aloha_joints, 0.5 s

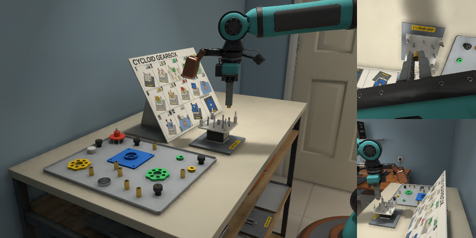R joints -34 -9 105 0 84 4, 482 282 144, 0 0 -100, -50 87 0, 10. Base. Camera -6 1088 399, 62 -72 -32, -76 -65 0
[-0.590, -0.150, 1.832, -0.001, 1.460, 0.066, 0.09, 0.000, 0.000, 0.000]

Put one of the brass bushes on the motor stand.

[-0.582, -0.156, 1.864, -0.004, 1.435, 0.057, 0.00, 0.000, 0.000, 0.000]
